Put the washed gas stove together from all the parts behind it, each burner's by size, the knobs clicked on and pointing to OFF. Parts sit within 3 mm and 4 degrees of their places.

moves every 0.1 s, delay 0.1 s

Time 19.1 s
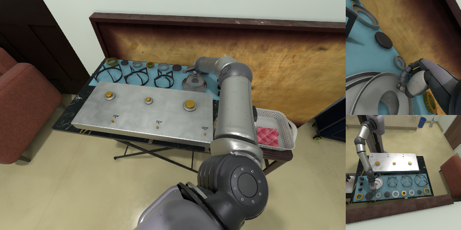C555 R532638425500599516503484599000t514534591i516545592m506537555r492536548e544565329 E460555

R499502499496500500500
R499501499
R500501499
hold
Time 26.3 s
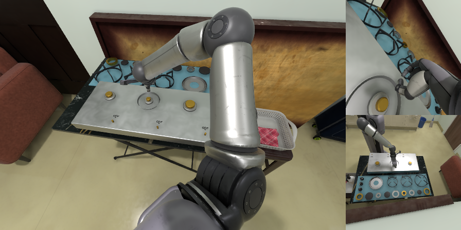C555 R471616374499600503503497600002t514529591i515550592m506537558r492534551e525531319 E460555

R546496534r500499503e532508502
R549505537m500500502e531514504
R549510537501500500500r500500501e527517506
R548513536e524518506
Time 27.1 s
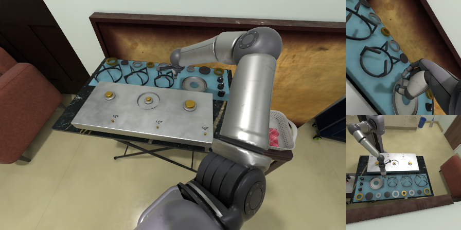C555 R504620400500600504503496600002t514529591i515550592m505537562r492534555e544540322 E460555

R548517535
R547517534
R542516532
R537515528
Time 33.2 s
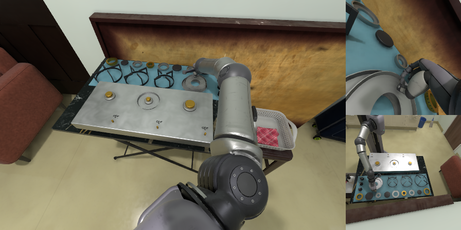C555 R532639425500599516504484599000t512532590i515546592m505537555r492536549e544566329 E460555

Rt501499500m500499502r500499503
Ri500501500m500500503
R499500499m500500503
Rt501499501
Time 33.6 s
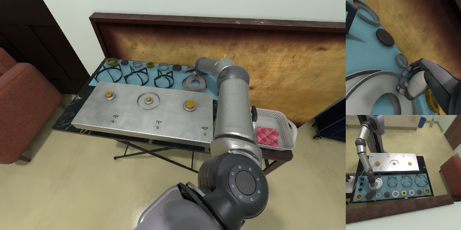C555 R532640425500599513504487599001t513530590i515550592m505536557r492535551e543568329 E460555

Rt501499501
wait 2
Rt502504501i501494500m500500504r500499503
R500501499
Ri501494499
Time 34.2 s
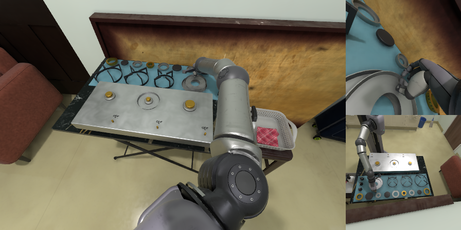C555 R532640425500599513504487599000t514532590i516548593m505536560r492534553e543568330 E460555

R500501499t500499500i500499499
Rt501506496i501493494m500500499r500500499
Rt502513491i503486489m500500497r500500498
Rt503518488i504482486
R499499499m500500497r500500498
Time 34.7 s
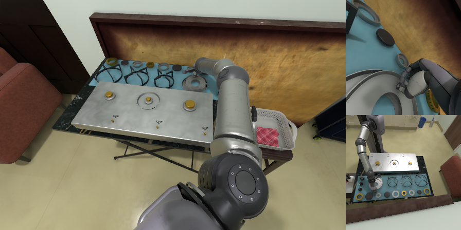C555 R532640425500599513504487599000t514534589i516545591m505536561r492534554e543568329 E460555

R499494499m500500497r500500498
R499489499r500500498
R500480499t503518487m500500497r500500498
R500472499i504482485r500500498
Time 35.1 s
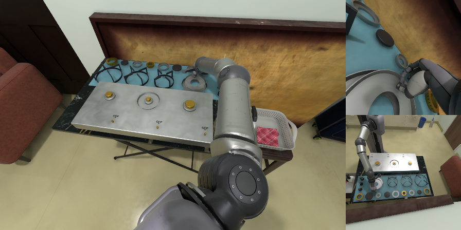C555 R532639425500599513504487599000t515534590i516544592m505536558r492534552e544567329 E460555

R500462499
R497458497499500500500m500500498r500500498
R485457493499499500500
R470460488498498499500e503476493
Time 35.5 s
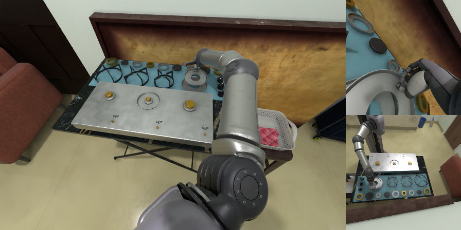C555 R532627425500599513504487599000t515534590i516544592m505536555r492534550e547560327 E460555

R455467483498496499500m500501498r500501499e496475495
R446475479498496499500e490477497
R442482478497495500500
R441486477497495500500
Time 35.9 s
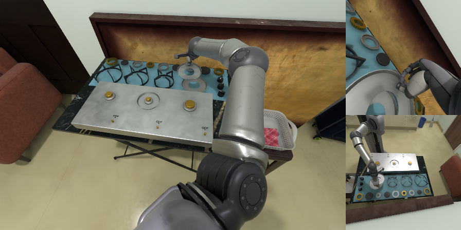C555 R518615420501599511500489599000t515534590i516544592m505537553r492535548e546551326 E460555

R440489477497495500500r500501499
R440491477497496500500
R440492477497496500500
R440494477497495500500e470493500
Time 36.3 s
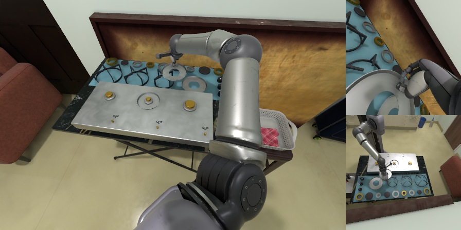C555 R497611412500600507494493600000t515534590i516544592m505537553r492535547e537545325 E460555

R440495477497495500500e469496500
R439496477497495500500e467499500
R439496477497495500500e464500499
R439497477498495500500e463502498
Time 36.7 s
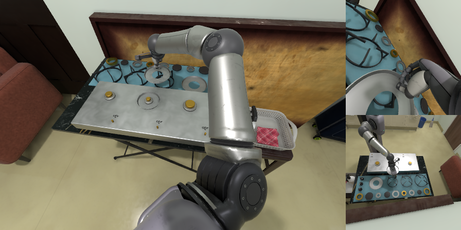C555 R475609404500600504488496599000t515534590i516544592m505537553r492536547e526542325 E460555

R440498477498495500500e462505498
R440499477497495500500
R440500478497495500500
R440501477497495500500
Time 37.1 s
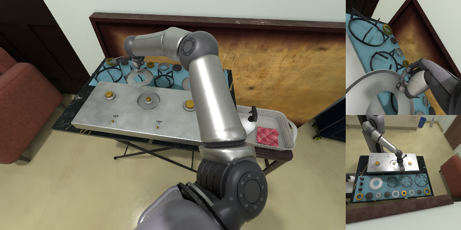C555 R453609396501600501482499598000t515534590i516544592m505537553r492536547e512544324 E460555

R440503477498496500500
R441504477498496500500
R446506479498496500500
R453508482498496500500
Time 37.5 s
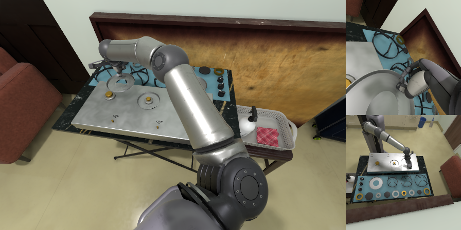C555 R432610388501600498477503597000t515534590i516544592m505537553r492536547e495550321 E460555

R466510486499497500500
R478511490499498500500
R489507495
hold
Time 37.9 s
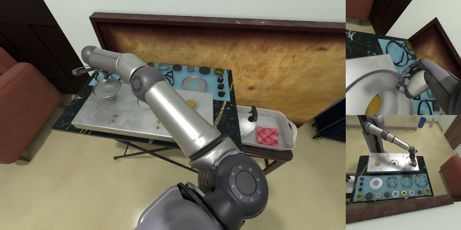C555 R418614383502600495473505596000t515534590i516544592m505537553r492536547e483561316 E460555

hold
hold
hold
hold
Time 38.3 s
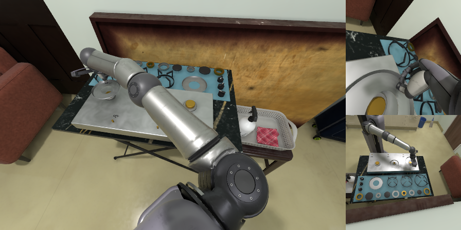C555 R417615383501600495473505596000t515534590i516544592m505537553r492536547e481563315 E460555

hold
R502498499
hold
hold
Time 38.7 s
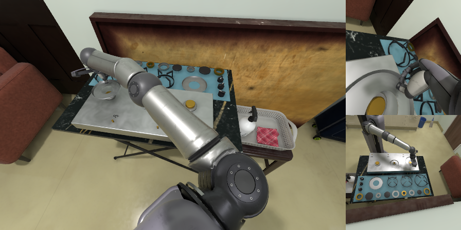C555 R417615383501600495473505596000t515534590i516544592m505537553r492536547e482563315 E460555

R500499499
hold
hold
R498502498501500501500
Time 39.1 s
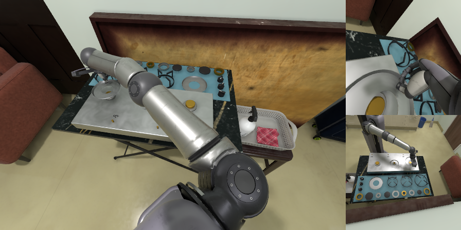C555 R417615383501600495473505596000t515534590i516544592m505537553r492536547e482563315 E460555

R497505498502500502500
R498508498502500502500
R499510499
R500512499
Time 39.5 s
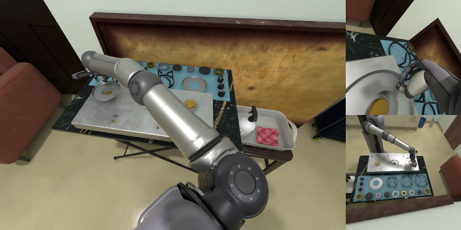C555 R416618383499600497473503596000t515534590i516544592m505537553r492536547e482562315 E460555

R500513499
R500513499
R501511499
R500509499
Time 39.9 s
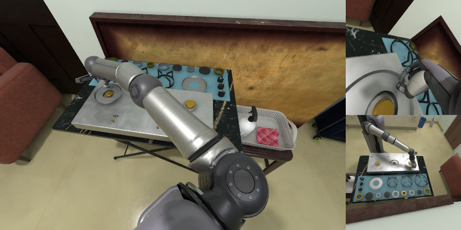C555 R416623383499600497473502596000t515534590i516544592m505537553r492536547e482565315 E460555

R500508498
R500506498
R500504499
hold
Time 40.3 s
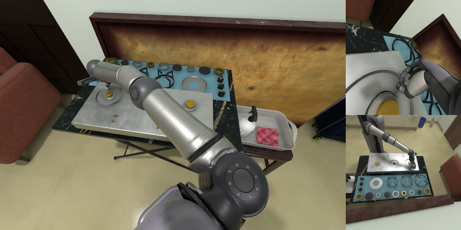C555 R416626383499600497473502596000t515534590i516544592m505537553r492536547e482567315 E460555

hold
hold
Rt502515490i503486490
R501498498t501505497i501495497
Rt500499500i500501500
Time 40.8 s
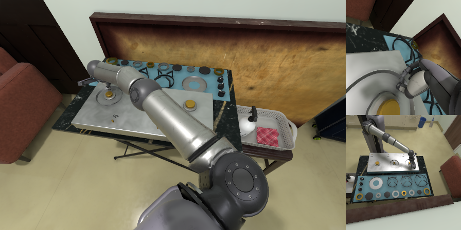C555 R416626383499600497473502596000t515534590i516544592m505537553r492536547e481568315 E460555

Rt500498500i500502500
R500498499t500496500i500504500
R500497499
R500492499i499503500
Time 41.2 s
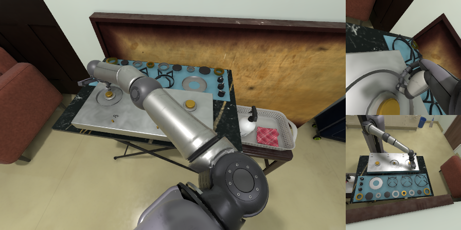C555 R416626383499600497473502596000t515532590i516546592m505537553r492536547e482567315 E460555

R500484499i499502500m500499504r500499504
R500472499m500500505
R503464500t500500501m500501506r500500505
R517462505501500501500m500500505r500499505e523468512
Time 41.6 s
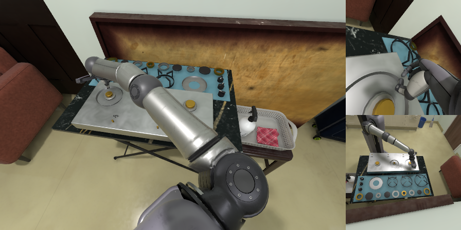C555 R416621383499600497473503596001t515530590i515550592m505537556r492535550e482564315 E460555

R534467511501499500500t500500501m500500502
R548476516501498501500m500500502r500499503
R555486518501498500500m500500502
R557494518501499500500m500500503
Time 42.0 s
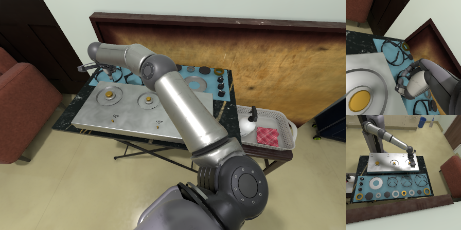C555 R426610387499600498472501596001t515529591i515550592m506537560r492534555e493552320 E460555

R557498519501499500500m500500501
R558501519501498500500m500500501
R558503519501498500500e547496509
R558504519501498500500e546501508
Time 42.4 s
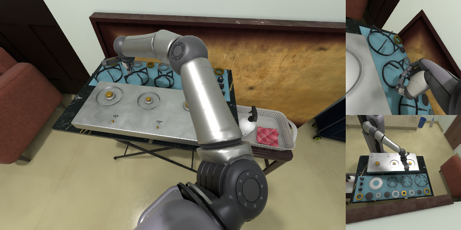C555 R447609394498600500470500595001t515529591i515550592m506537562r492534555e510545324 E460555

R557505519501499500500e543504506
R557507519502499500500e541506504
R557508519502498500500
R557509519
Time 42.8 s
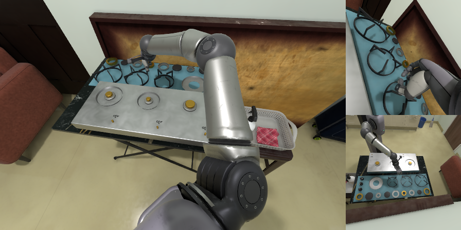C555 R467611402498600501468498595001t515529591i515550592m506537562r492534555e526546327 E460555

R557510519501498500500
R556512519
R556513519502499500500
R556514519502499500500
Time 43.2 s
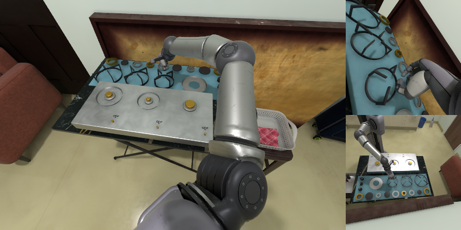C555 R488615409498600503466497594001t515529591i515550592m506537562r492534555e539550327 E460555

R556515519502498500500
R554518519
R552520518
R546522515501499499500
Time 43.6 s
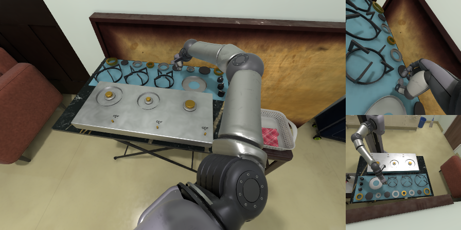C555 R508621416497600504464495593001t515529591i515550592m506537562r492534555e547558327 E460555

R539523512502499499500
R526521508
R515518505501499500500
R506511502
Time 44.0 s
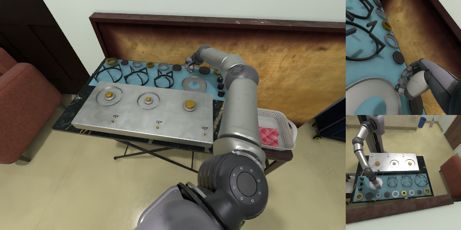C555 R523629421498600506463494593001t515529591i515550592m506537562r492534555e548567328 E460555

hold
hold
hold
hold
hold
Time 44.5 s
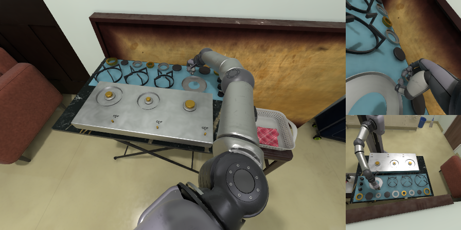C555 R525632422498600506462494592001t515529591i515550592m506537562r492534555e547570328 E460555

hold
R498499498
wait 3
R500504500
R501510500
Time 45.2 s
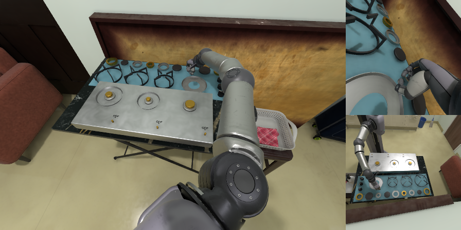C555 R524633422498600506462494592001t515529591i515550592m506537562r492534555e547570328 E460555

R500516500
R500517501
R499516500
R500514499
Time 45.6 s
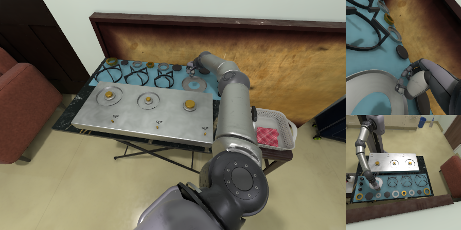C555 R524638423498600506462494592001t515529591i515550592m506537562r492534555e545573329 E460555

R500511499
R499507499
R499504499
hold
